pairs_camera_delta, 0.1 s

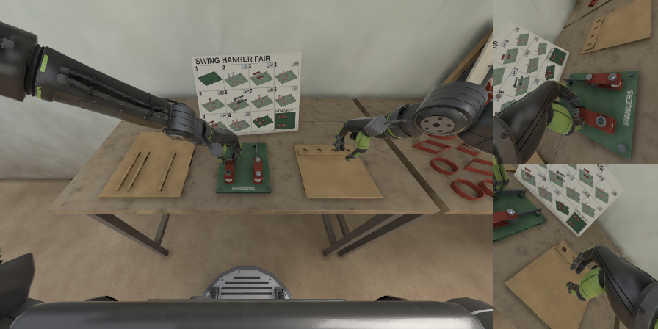R 286 -37 479, 1 65 76, -25 -74 63, 24, tips 15 27 124, 24 66 125, 6 66 125, -10 40 66, -21 39 59. L -57 -19 552, 2 62 78, -72 55 -42, 23, tips 15 -28 124, 23 -66 125, 6 -66 125, -10 -40 66, -21 -39 59. Base. Head 0 50. Camera 463, 0 -64 -77

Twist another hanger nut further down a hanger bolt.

R: position x=+0 y=+0 z=+0 grip=-1 thumb thumb_x=+0 thumb_y=+0 thumb_z=+0 index index_x=+0 index_y=+0 index_z=+0 middle middle_x=+1 middle_y=+0 middle_z=+0 ring ring_x=+0 ring_y=+0 ring_z=+0 little little_x=+0 little_y=+0 little_z=-1 | L: position x=-1 y=-2 z=+1 rotation rx=+0.4 ry=-4.2 rz=-4.9 grip=+1 thumb thumb_x=+0 thumb_y=+0 thumb_z=+0 index index_x=+0 index_y=-1 index_z=+0 middle middle_x=+0 middle_y=+0 middle_z=+0 ring ring_x=+0 ring_y=+0 ring_z=+0 little little_x=-1 little_y=-1 little_z=-1 | base forward=+0 left=+0 turn_left=+0.0
